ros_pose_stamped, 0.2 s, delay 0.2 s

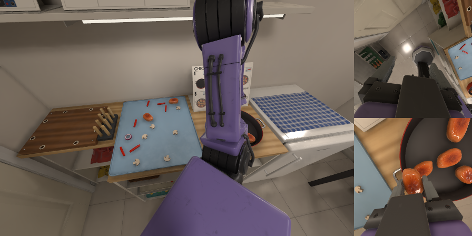R 145 -539 91, 10 -14 -98, -86 -51 -1, 50. L 492 320 405, 0 0 -100, 0 -100 0, 94. Base. Head -54 49. Camera 96 -64 612, 39 -54 -75, -81 -58 0
right_pose: {position: {x: 0.1451, y: -0.5395, z: 0.0910}, orientation: {x: 0.866, y: -0.492, z: 0.079, w: 0.038}}
right_gripper: {position: 0.0496}
left_pose: {position: {x: 0.4923, y: 0.3197, z: 0.4053}, orientation: {x: 1.000, y: 0.000, z: 0.000, w: 0.000}}
left_gripper: {position: 0.0940}
base: {forward: 0.0000, left: 0.0000, turn_left: 0.000}
head: {pan: -0.948, tilt: 0.849}

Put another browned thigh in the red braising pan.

right_pose: {position: {x: 0.0443, y: -0.5440, z: 0.0773}, orientation: {x: 0.792, y: -0.604, z: 0.068, w: 0.050}}
right_gripper: {position: 0.0441}
left_pose: {position: {x: 0.4923, y: 0.3198, z: 0.4053}, orientation: {x: 1.000, y: 0.000, z: 0.000, w: 0.000}}
base: {forward: 0.0002, left: 0.0000, turn_left: -0.001}
